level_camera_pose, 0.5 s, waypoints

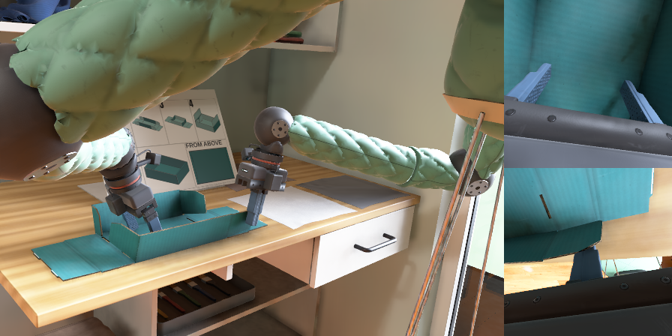R 29 381 1023, -16 98 -14, 72 21 66, 0. L -192 404 959, 28 93 25, 67 0 -74, 101. Base. Camera 1221, 2 25 97, 100 -7 0
R507595506484598486572521566000 L452601490528593525567500426101 B500500500

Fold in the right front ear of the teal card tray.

R498596512484598486572521566000 L452602490528593525567500426101
